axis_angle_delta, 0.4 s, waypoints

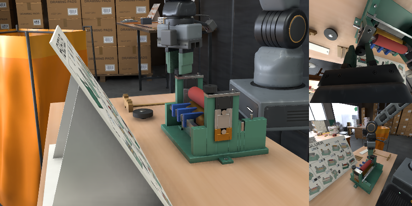R 381 196 153, 0 0 -100, -68 73 0, 25. Base. Camera 490 1069 297, -5 -97 -25, -100 6 -3

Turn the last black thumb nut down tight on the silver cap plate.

position: 0.0 0.0 0.0; rotation: 0.00 0.00 1.00 4.8; gripper: 4.0
base: 0.0 0.0 0.0
